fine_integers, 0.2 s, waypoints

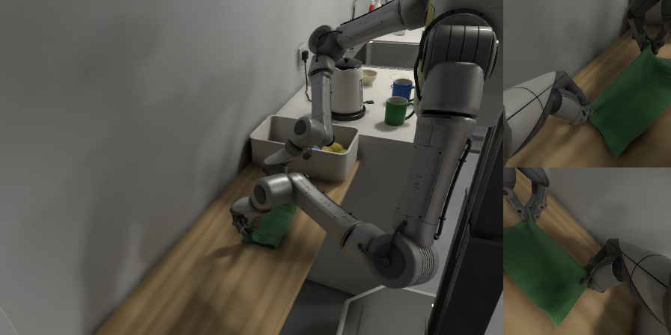R 513 28 50, -3 8 -100, 95 31 0, 0, tips 17 44 135, 26 55 136, 3 50 135, -11 49 131. L 513 230 49, -2 -8 -100, -96 29 0, 0, tips 19 -51 132, 20 -63 136, 5 -57 134, -12 -54 132. Camera 139 1014 818, 35 -77 -54, -92 -38 -6
51307,2799,4981,-18037,-24873,-733,0,1744,4412,13451,2577,5505,13602,276,5023,13467,-1126,4905,13071,51330,23017,4942,18252,-24688,820,0,1879,-5066,13152,1954,-6300,13638,463,-5687,13415,-1159,-5393,13170

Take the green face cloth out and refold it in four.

51641,2684,3792,-18051,-24865,-765,0,2140,7795,11665,1878,3267,12581,579,4082,12962,-1116,5107,13153,51648,23042,3738,18292,-24689,823,0,2093,-7433,11916,2106,-4037,12675,561,-4958,13007,-1160,-5397,13172
